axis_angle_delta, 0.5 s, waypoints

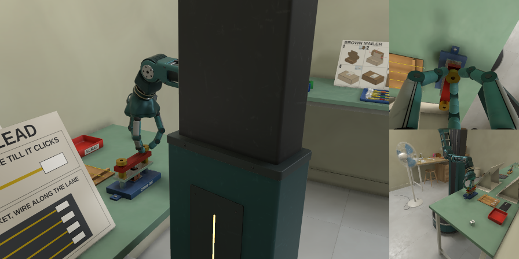R 40 422 105, 0 -4 -100, -6 -100 4, 25, tips 0 -22 152, 16 9 150, -19 11 152. Base. Camera -626 -338 514, 72 61 -34, 65 -76 1

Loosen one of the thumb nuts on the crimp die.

position: 0.0 -0.1 0.0; rotation: -0.01 0.00 -1.00 37.1; gripper: 3.4; thumb: 0.0 -0.5 0.0; index: 0.4 0.2 0.0; middle: -0.4 0.3 0.0
base: 0.0 0.0 0.0
